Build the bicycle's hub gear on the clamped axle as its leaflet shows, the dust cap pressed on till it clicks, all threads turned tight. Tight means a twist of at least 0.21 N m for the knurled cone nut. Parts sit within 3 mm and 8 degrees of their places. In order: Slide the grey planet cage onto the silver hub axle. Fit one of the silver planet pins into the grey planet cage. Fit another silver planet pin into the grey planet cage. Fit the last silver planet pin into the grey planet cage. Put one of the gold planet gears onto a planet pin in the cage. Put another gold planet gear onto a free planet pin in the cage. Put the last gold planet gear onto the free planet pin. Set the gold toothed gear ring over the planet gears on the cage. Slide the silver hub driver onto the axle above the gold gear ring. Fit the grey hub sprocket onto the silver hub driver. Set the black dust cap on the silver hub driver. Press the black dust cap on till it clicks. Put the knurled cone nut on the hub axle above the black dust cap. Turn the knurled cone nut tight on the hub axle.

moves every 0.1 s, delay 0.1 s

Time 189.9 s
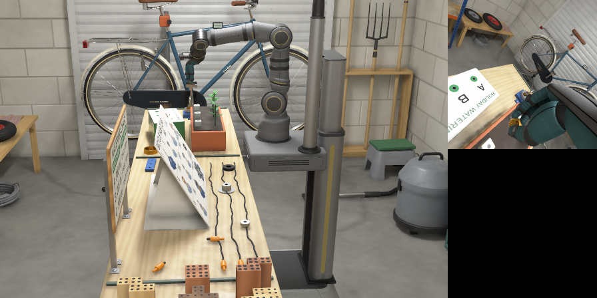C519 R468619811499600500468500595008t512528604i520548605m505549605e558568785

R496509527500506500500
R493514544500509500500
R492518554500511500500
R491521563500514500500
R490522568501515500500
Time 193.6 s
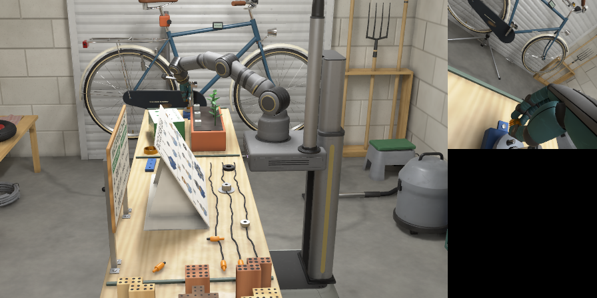C519 R456662899500600502538499592008t512529604i521547605m505550605e507604821

hold
R503500496
R505502493501499500500
R507502491
R506502492
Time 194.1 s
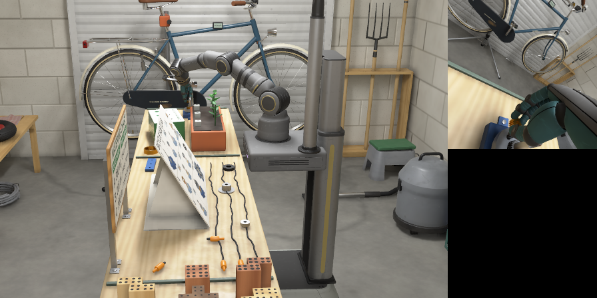C519 R457663897500600502538498593008t512529604i521547605m505550605e507602819

R505502494
R503501496501500499500
R502501498
R500501499i498493497m500496498
R500502500
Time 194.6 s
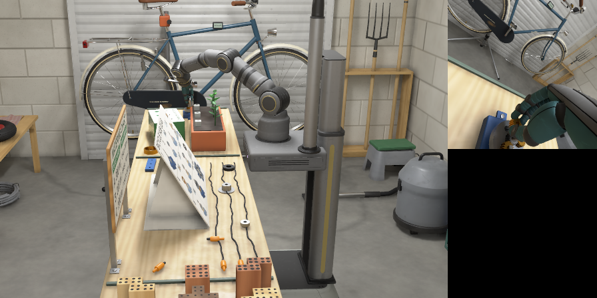C519 R459663895500600504537497593008t512529604i521547605m505550605e508598817

R500503500
R500503500
hold
hold
hold
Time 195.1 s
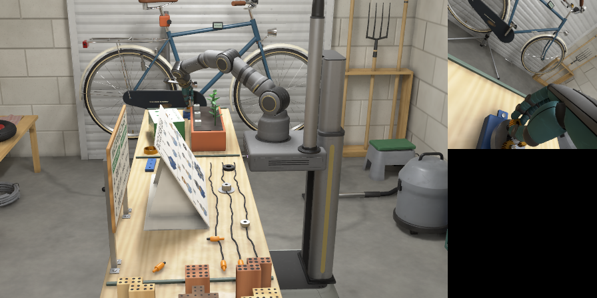C519 R459664895500600504537497593007t512528604i520547605m505550605e508598817

R500498500
R500495500
Re504498503
hold
hold
hold
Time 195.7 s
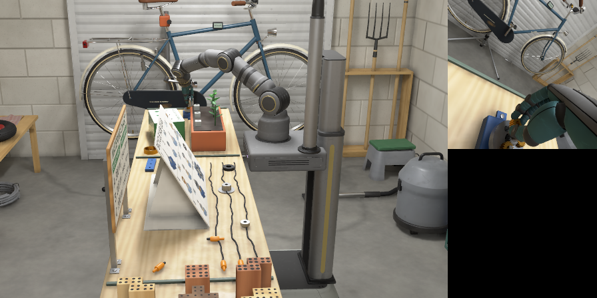C519 R459663895500600504537497593007t512528604i520547605m505550605e509598818

hold
R500500500499501501500
R500500500498502502500t503510497
R501501500
R500502500499502501500
R500503499
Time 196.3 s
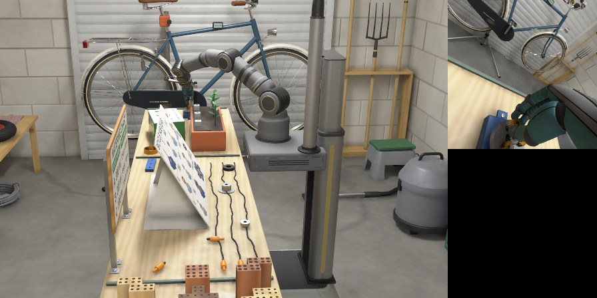C519 R459664895499600502539499592007t513528604i521547605m505549605e509598818

R500503499
R500502500t502507499i498496499m501498500
hold
Rt502507498
Rt501507498
